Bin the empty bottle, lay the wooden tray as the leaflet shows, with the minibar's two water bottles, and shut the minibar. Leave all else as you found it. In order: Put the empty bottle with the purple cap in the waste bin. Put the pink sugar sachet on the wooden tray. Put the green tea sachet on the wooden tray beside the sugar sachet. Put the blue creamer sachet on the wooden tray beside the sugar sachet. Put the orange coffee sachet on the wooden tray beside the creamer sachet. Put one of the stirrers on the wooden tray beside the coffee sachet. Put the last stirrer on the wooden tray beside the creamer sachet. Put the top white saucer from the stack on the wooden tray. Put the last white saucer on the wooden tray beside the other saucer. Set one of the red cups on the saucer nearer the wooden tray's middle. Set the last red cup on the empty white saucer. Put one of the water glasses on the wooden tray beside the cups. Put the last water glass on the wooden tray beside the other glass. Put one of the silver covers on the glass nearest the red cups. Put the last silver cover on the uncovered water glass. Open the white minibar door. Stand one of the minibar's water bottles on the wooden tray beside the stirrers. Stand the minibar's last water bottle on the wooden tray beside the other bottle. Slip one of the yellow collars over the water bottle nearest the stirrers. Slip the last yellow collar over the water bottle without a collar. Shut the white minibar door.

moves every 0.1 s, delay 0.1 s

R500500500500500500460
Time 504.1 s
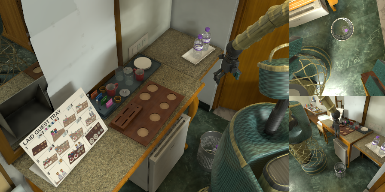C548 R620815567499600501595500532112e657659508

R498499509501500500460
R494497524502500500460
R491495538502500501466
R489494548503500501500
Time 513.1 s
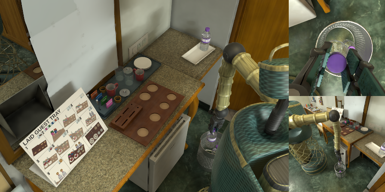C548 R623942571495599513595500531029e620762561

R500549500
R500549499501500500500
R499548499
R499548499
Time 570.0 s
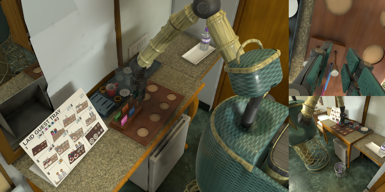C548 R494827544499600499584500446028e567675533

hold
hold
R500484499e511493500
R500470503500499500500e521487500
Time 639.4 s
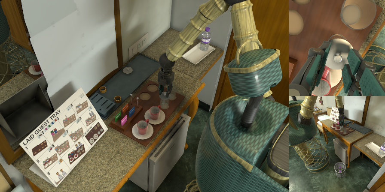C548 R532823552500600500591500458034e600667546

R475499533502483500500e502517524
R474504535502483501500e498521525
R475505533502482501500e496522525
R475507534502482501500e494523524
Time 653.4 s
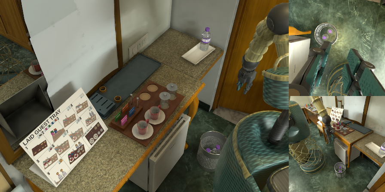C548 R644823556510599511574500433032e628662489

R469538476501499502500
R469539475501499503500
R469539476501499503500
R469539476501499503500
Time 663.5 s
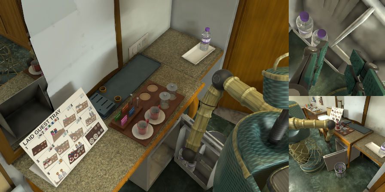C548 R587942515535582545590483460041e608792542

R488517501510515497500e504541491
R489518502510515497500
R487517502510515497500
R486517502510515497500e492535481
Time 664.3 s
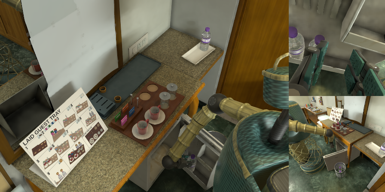C548 R576958517565564542558494419041e606825528

R484529516507510499500
R497525528504505500500
R511519538
R516512536
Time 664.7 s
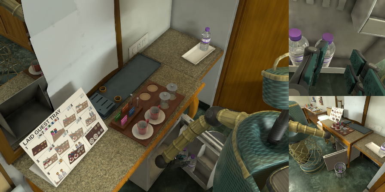C548 R573969526572558538547500412041e603839517

R515507525
R509502514
hold
hold
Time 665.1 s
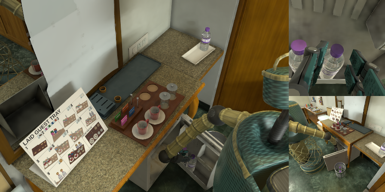C548 R578971535571559539548500412041e607840519

R509505504
R517511508
R519512509
R515510507
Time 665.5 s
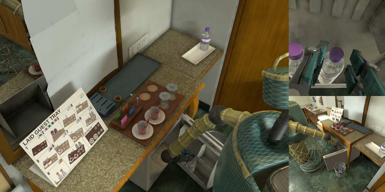C548 R583975538571559539548500412041e609841520

R513509507
R512509506
R511509506
R509508505
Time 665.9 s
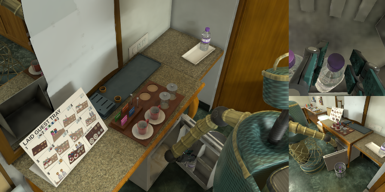C548 R589979541571559539548500412041e612844521

R505504503
R502501500
hold
R500500500500500499460
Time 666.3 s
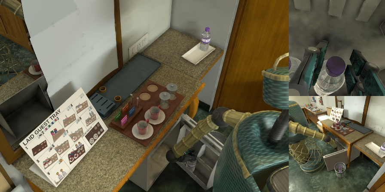C548 R591980542571559539548500412041e614845520

hold
R500500500500500500500
hold
hold
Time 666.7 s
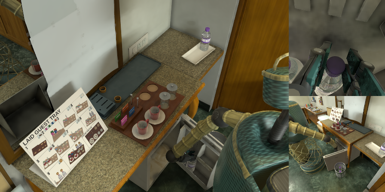C548 R591980542571559539548500412030e614845520

hold
R500487500
R500474500
R499466501
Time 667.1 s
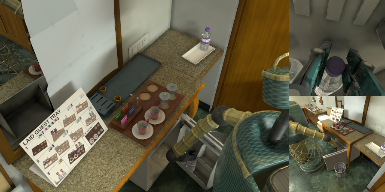C548 R591977542571559539548500412030e614843522

R498465498
R490472488500498499500
R481480476500495500500
R473484465501493500500
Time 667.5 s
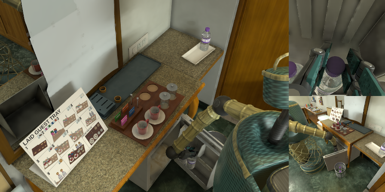C548 R588964538570559541550500414030e614832530

R471483462500491499500
R477472467500490499500
R487458476500490500500
R495450484500491500500
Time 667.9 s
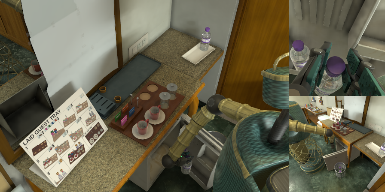C548 R577954523563559551563501422030e604826527

R499447488500492499500
R500446490500493499500
R501447491500493499500
R501457493501494499500
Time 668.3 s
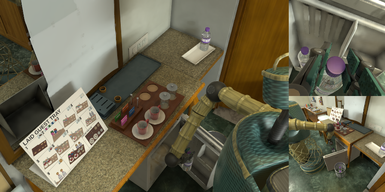C548 R576931517555559558572500431030e601807534

R501470495501496499500
R500484498
R500494500
R500499500500500500500
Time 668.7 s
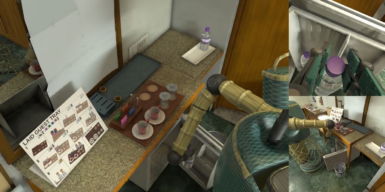C548 R577920515553559561576500435030e600795536

hold
R500496500
R500484503
R499469507
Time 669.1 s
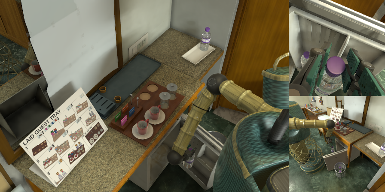C548 R577919516552559561576500435030e600795537

R499457510e510467512
R499450512
R499447513
R499447512
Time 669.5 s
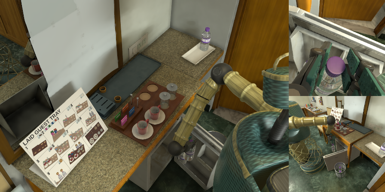C548 R576900520552559561576500435030e604781542

R498446512
R499446513
R499447512e516460505
R498447512
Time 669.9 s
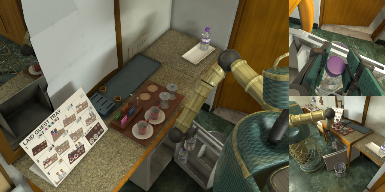C548 R576876526552559561576500435030e610760545

R498448512
R499447513
R499447512
R499448512e519463497
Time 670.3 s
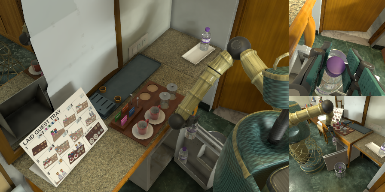C548 R575853531552559561576500435030e618742546

R498448512e520463496
R499447512e521464495
R498446512e521465494
R498447512
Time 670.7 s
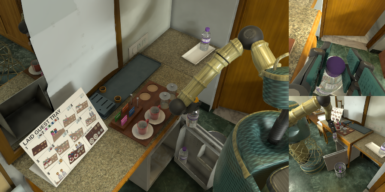C548 R575830536552559561576500435030e628725545

R497448512501499499500
R494448511501497499500
R487449508501492500500
R480452506501487501500
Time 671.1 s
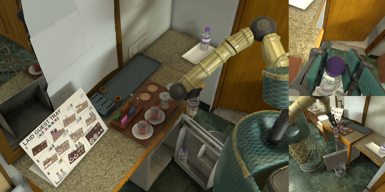C548 R572807541550559563578499438030e637710541

R475460502501484500500e502464477
R472467499500483499500e494454465
R468468496500482500500e492456463
R464466495501482500500e497470474
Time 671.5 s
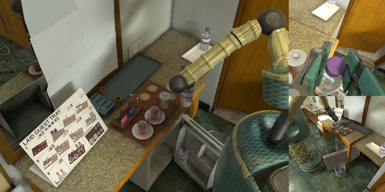C548 R561790542534559574591499459030e638693530

R462468501500484500500e498486487
R459473509500486500500e497494493
R456482518500488501500
R455491525500489500500
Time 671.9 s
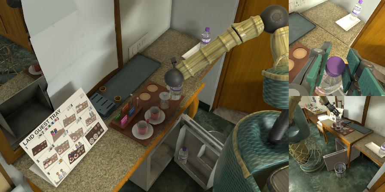C548 R544777543516559579598500481030e637685523

R455497530500490500500
R455501531501490501500
R456508529501490501500
R459516527500490500500
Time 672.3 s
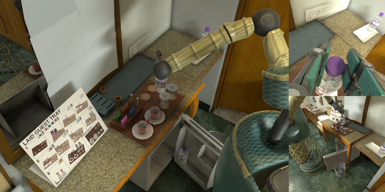C548 R523776556503559581600500496030e630690524

R464527524500491500500
R468536522500492500500
R473542518500494500500
R477543514500495500500e481535513
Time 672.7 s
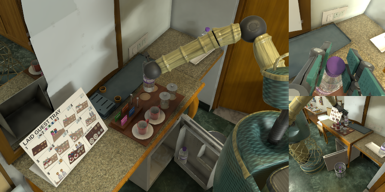C548 R508789567494558581600500508030e620701528

R487537508500497500500e490534516
R496528503e496526513
R500515500e499513506
Re500504502
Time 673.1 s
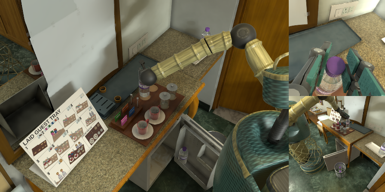C548 R503804570491558581599500512030e614714533

hold
hold
R503505501
R504509501
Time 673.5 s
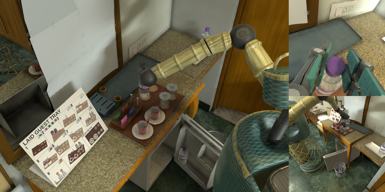C548 R503804570491559581599500512030e614715534

R503509501
R501507500
R500505499
R500505500500499500516
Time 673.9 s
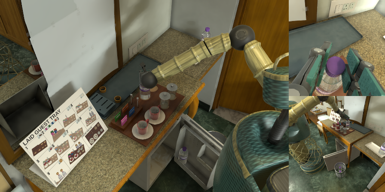C548 R504809571491559581599500511030e614717534

R501504500
hold
hold
R500500499
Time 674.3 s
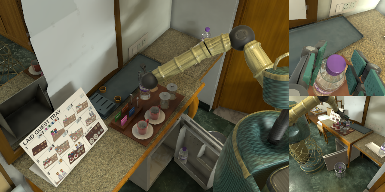C548 R504810571490559580599500512046e614718535

hold
hold
hold
hold
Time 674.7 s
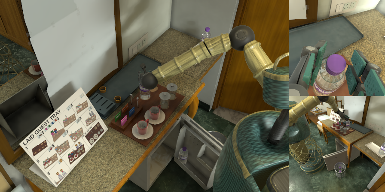C548 R504810571490559580599500512046e614718535

R500485493
R501471484
R504466470500501500500
R507472460500502500495
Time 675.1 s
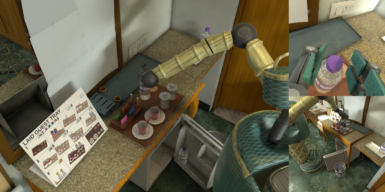C548 R504802566490559580599500512046e615714533

R517491459500506500500
R527511463500510500500
R535525469500514499500
R538531474500516499500e491511502
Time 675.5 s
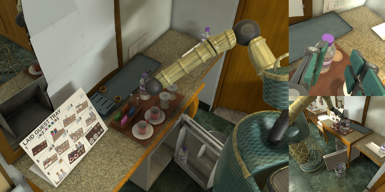C548 R513801549498558581600501502041e615706528

R539533476500517500500
R540534476500518500500
R540534476500518499500
R539535476499517499500
